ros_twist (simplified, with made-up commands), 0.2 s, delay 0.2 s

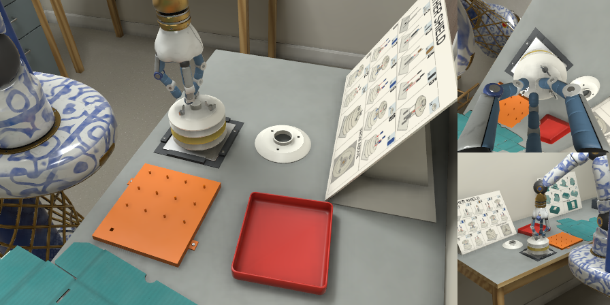R 384 144 122, 1 0 -100, 99 14 0, 21, tips 0 -18 147, 16 9 147, -16 9 147. Base. Camera 729 -473 614, -28 67 -69, 94 34 -6

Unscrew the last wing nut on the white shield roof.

twist: {linear: {x: -0.001, y: -0.042, z: 0.005}, angular: {x: 0.01, y: -0.01, z: -2.05}}
gripper: {position: 0.021}
thumb: {thumb_x: 0.000, thumb_y: 0.000, thumb_z: 0.000}
index: {index_x: 0.000, index_y: 0.000, index_z: 0.000}
middle: {middle_x: 0.000, middle_y: 0.000, middle_z: 0.000}
cmd_vel: {linear: {x: 0.000, y: 0.000}, angular: {z: 0.00}}
